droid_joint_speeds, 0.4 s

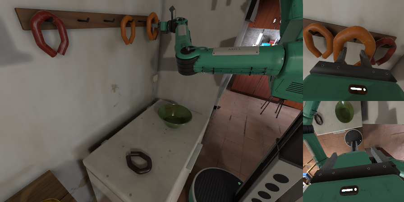R joints 155 25 -99 96 -29 103 -106, 343 -60 881, 0 0 -100, 0 -100 0, 110. L joints 79 10 -67 77 -5 -63 -111, 857 -3 683, 100 -2 -4, -2 -100 1, 43. Torso joints 946. Camera 281 870 734, 45 -72 -53, -83 -56 5

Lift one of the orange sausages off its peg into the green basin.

[0.00, 0.00, 0.00, 0.00, 0.00, 0.00, 0.00, 0.00, -0.25, 0.09, 0.03, 0.30, 0.08, -0.25, 0.13, 0.59, 0.000]
